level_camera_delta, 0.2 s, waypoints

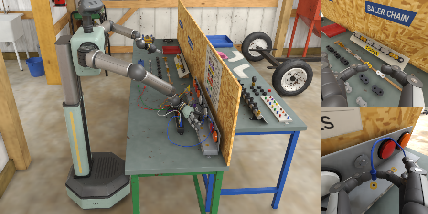R 271 969 1526, 78 39 -50, -52 -4 -85, 7, tips 0 -15 128, 23 73 147, 0 10 131, -23 74 147. L 3 830 2451, 70 47 54, 61 -1 -79, 25, tips 0 23 129, 23 -102 129, 0 -20 131, -23 -103 129. Base. Camera 1057, 0 49 87, 100 0 0

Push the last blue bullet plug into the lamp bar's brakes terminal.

R499502501500500500493t500511492i500501499m500483489r500500499 L500500500500500501501t500500500i500500500m500500500r500500500 B500500500
